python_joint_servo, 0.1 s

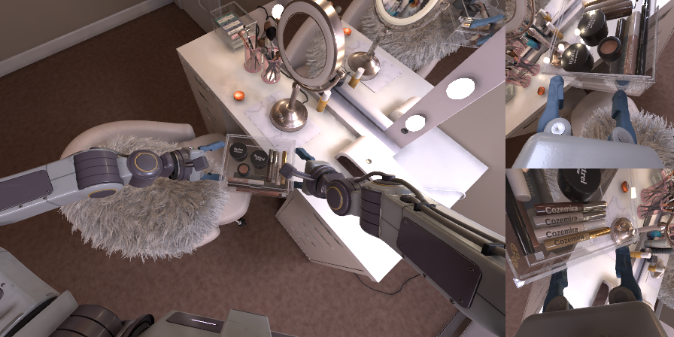R joints 155 -5 12 125 -15 8 94, 417 -71 932, 52 39 -76, 81 6 58, 72. L joints 127 63 47 128 20 0 53, 401 130 933, 47 -66 -59, -81 -5 -58, 72. Torso joints 475. Base. Camera 214 9 1412, 36 6 -93, 17 -98 0
right.servo_j([2.697, -0.081, 0.201, 2.174, -0.269, 0.140, 1.648])
right.gripper.move(0.072)
left.servo_j([2.222, 1.103, 0.820, 2.239, 0.345, 0.004, 0.919])
left.gripper.move(0.072)
torso.move(0.475)
base.move(0.000, 0.000, 0.000)

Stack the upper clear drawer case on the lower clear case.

right.servo_j([2.695, -0.083, 0.211, 2.168, -0.279, 0.142, 1.646])
left.servo_j([2.214, 1.084, 0.827, 2.236, 0.331, 0.005, 0.927])
base.move(0.002, 0.002, -0.003)
